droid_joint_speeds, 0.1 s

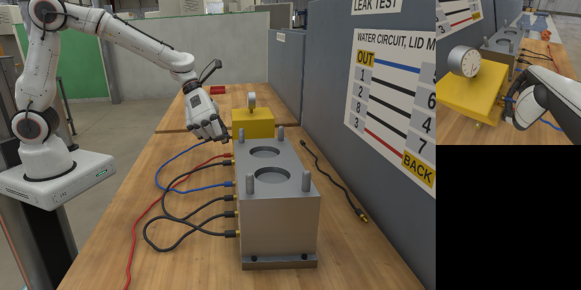R joints -38 16 106 -63 58 127, 627 281 102, 37 32 -87, 44 -89 -14, 0, tips 22 52 153, 26 80 156, 9 64 89, -14 61 79, -32 59 72. Torso joints 486. Base. Camera 1045 -530 464, -45 81 -38, 88 47 -6

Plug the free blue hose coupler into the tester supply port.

[0.00, 0.01, -0.02, 0.00, 0.00, -0.01, 1.00, 0.000, 0.000, 0.000, 0.000, 0.000, 0.000, 0.000, 0.000, 0.000, 0.000, 0.000, 0.000, 0.000, 0.000, 0.000, 0.000, 0.000, 0.000, 0.00]
